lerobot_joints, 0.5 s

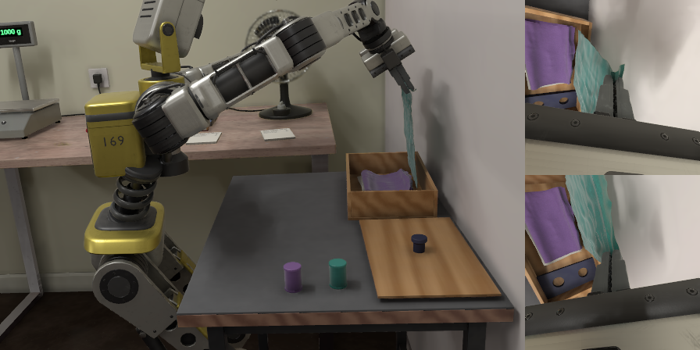R joints 117 2 -102 56 -86 73 -24, 620 17 286, 54 7 -84, 83 -21 52, 2. L joints 102 24 -76 58 79 -83 -70, 656 158 285, 50 -13 -86, 83 -21 52, 2. Torso joints 338. Base. Camera 134 -1260 491, 9 95 -29, 99 -11 -7
{"right_j1.pos": 116.5, "right_j2.pos": 2.1, "right_j3.pos": -102.3, "right_j4.pos": 55.8, "right_j5.pos": -85.6, "right_j6.pos": 72.7, "right_j7.pos": -24.4, "right_grip.pos": 2, "left_j1.pos": 102.3, "left_j2.pos": 23.8, "left_j3.pos": -75.9, "left_j4.pos": 58.2, "left_j5.pos": 78.8, "left_j6.pos": -82.8, "left_j7.pos": -69.9, "left_grip.pos": 2, "t1.pos": 337.7, "forward.pos": 0.0, "left.pos": 0.0, "turn_left.pos": 0.0}

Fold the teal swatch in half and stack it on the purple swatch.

{"right_j1.pos": 118.9, "right_j2.pos": 6.5, "right_j3.pos": -103.3, "right_j4.pos": 74.3, "right_j5.pos": -82.6, "right_j6.pos": 72.7, "right_j7.pos": -10.7, "right_grip.pos": 1, "left_j1.pos": 99.2, "left_j2.pos": 35.2, "left_j3.pos": -75.4, "left_j4.pos": 79.7, "left_j5.pos": 81.2, "left_j6.pos": -89.2, "left_j7.pos": -60.1, "left_grip.pos": 0, "t1.pos": 337.4, "forward.pos": -0.2, "left.pos": 0.0, "turn_left.pos": 0.0}
